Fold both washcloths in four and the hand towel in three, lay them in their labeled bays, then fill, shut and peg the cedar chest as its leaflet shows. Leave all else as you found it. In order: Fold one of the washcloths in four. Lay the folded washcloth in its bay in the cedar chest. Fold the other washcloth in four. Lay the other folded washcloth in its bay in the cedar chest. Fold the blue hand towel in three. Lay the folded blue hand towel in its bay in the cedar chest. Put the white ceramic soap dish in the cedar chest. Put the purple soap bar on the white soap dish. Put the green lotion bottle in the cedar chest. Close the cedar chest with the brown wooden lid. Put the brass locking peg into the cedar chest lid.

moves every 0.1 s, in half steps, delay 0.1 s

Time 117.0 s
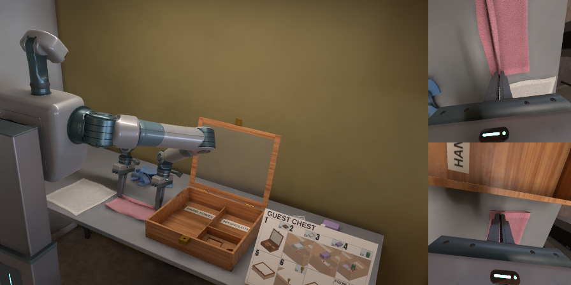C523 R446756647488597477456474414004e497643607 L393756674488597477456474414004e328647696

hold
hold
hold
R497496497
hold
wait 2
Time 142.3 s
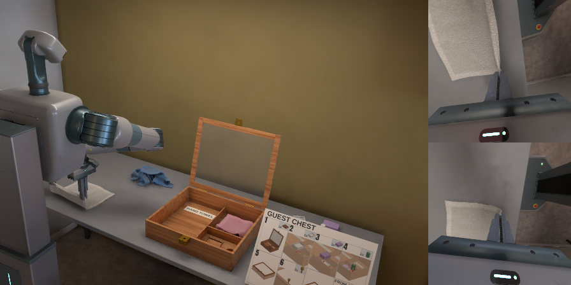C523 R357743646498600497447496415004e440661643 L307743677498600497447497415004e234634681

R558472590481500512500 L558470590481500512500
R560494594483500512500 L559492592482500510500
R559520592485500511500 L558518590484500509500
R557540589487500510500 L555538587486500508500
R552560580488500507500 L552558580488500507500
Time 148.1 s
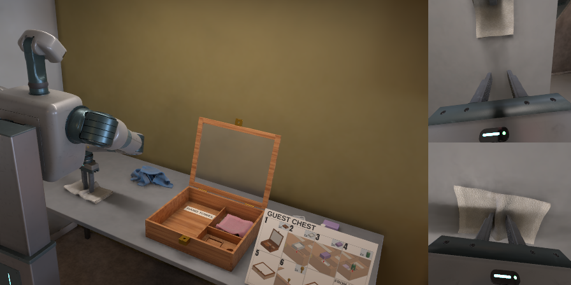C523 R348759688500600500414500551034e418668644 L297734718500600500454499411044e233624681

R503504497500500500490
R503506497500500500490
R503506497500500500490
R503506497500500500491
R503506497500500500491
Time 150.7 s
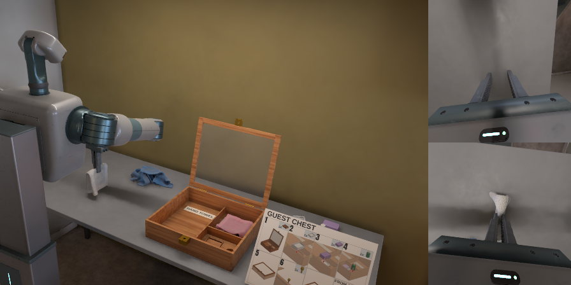C523 R365727683499600500414499551009e442650647 L297734718500600499454499411044e233624681

R639476460499498498500
R639476460
R639476460499498498500
R639476460
R639478460498498501500
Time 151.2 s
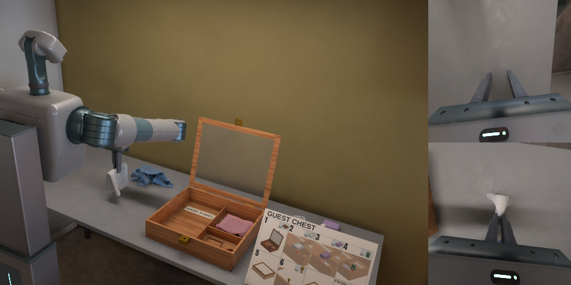C523 R393722676500600500413500550009e468645636 L297734718500600499454499411044e232624681

R639478460e605466416
R639476460500498500500
R638476461500498500500
R639476460499498498500
R639476460
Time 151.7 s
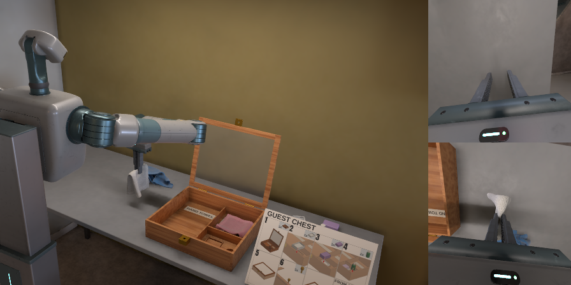C523 R421717669499600500413499549009e490639618 L297734718500600499454499411044e233624681

R639476460499496498500
R639476460
R639478460e559468399
R639480460500498500500e553468399
R636490457e544476400
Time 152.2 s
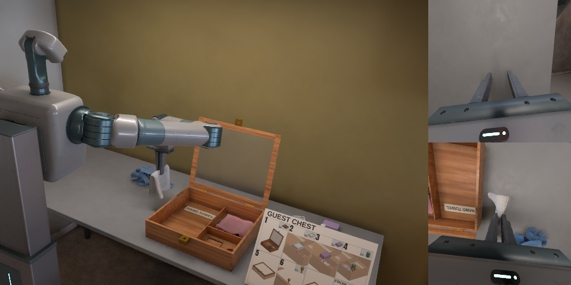C523 R450713661500600500412500547009e505633597 L297734718500600499454499411044e233624681

R634502453e538482401
R629520447
R625536442
R620546440
R617552437
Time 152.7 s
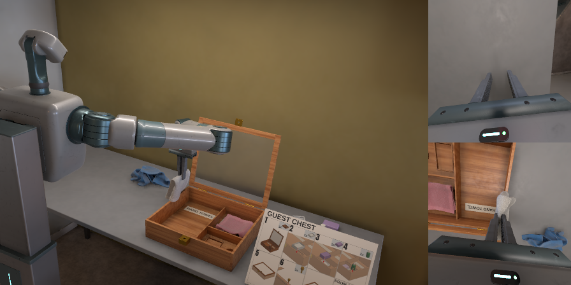C523 R477714652499600500412499547009e513630576 L297734718500600500454499411044e233624681

R615552438
R615550438
R613542439
R611538439e505496446
R607532441
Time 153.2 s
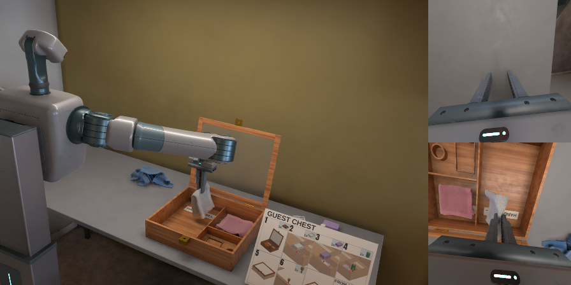C523 R501725639499600500412499547009e516631560 L297734718500600500454499411044e233624681

R604532443501498502500
R599532447504498505500
R592534450506500508500
R586534452507500510500
R581534455507500510500
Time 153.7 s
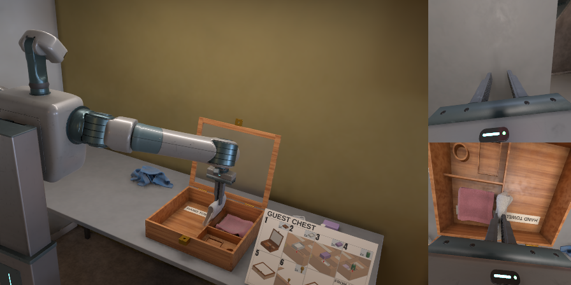C523 R522732628496600501411496546009e516631550 L297734718500600500454499411044e233624681

R576536459507500512500
R570536461507500512500
R568534465507500512500
R565532464507500510500
R561530465505500507500
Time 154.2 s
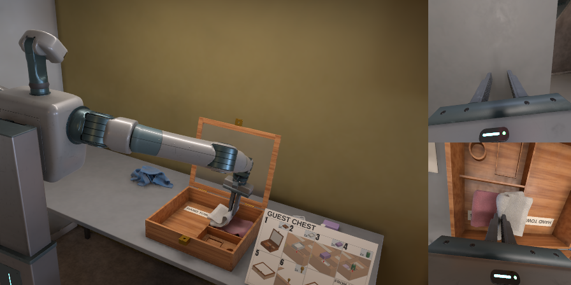C523 R538740620488599505412486546009e516634547 L297733718500600500454499411044e233624681

R559528466
R556526467
R551522472
R536516478
hold
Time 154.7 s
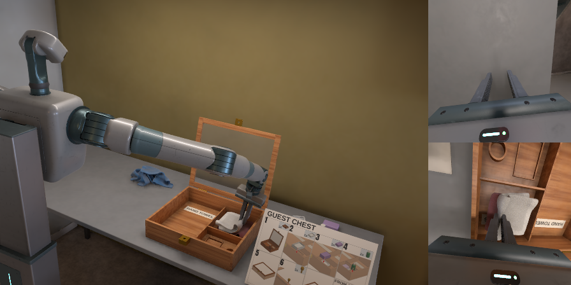C523 R550746614484598508413483546009e515638549 L297733718499600500454499411044e233624681

hold
hold
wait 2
R497498499501500502500
R497498499501500502521 L499500498500500500486
hold
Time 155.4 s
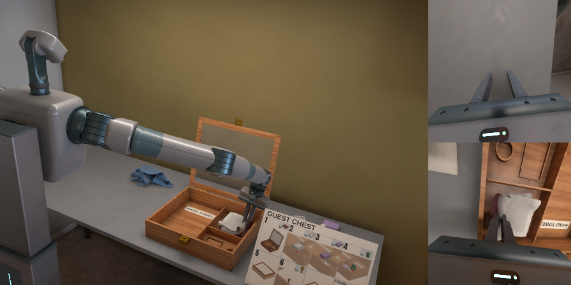C523 R553747612485599508413483546009e515639550 L297733718499600500454499411044e233624681

hold
L497498499
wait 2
R501484497 L513500499505500496500
R505460496 L539500499511502491500
R499428498499498498500 L573502497520506485500
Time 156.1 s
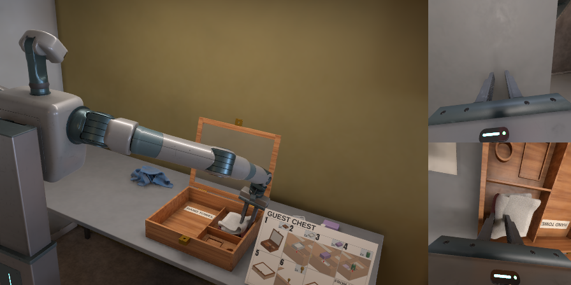C523 R553747612484598508413482546030e515639550 L297734718500600500454500411030e233624681

R487398501499496498500e510444467 L607504496528508479500
R457396501499494498500 L630506494535510474500e534524523
R419418498499494498500 L645506492538512471500
R383448496499492498500 L651502492539512470500
R362472494 L655502490541512469500
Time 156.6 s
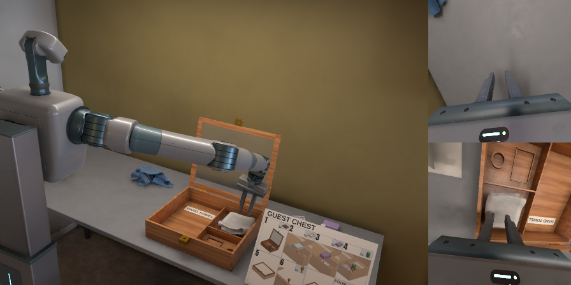C523 R548731612485599507411484544030e516629542 L318735718513597519451523416030e237628684

R354482495500492500500 L655500492540512467500
R352488496500494500500 L654500493540510467500
R351492503500492500500 L652498494540510467500
R352494511500494500500 L651498492541510469500e574598510
R355494527500492500500 L650498490541512469500e580600505
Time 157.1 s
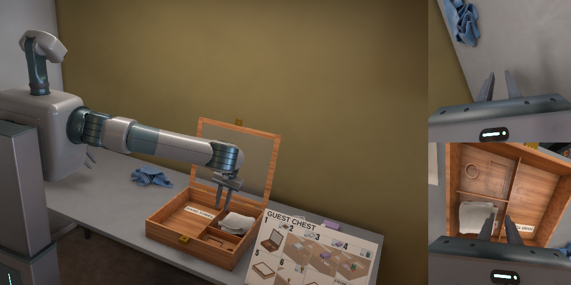C523 R520727612487599506409486539030e515625531 L349735716535584542453555431030e249643688

R360494545500492500500 L650496490541512469500e586604498
R367494561499492498500 L650496490543512469500e589608488
R375496575499494498500 L648496491543510469500e592608480
R383496587499494498500 L647498492541510469500e596606474
R389498596500494500500 L642504496539510470500e597602467
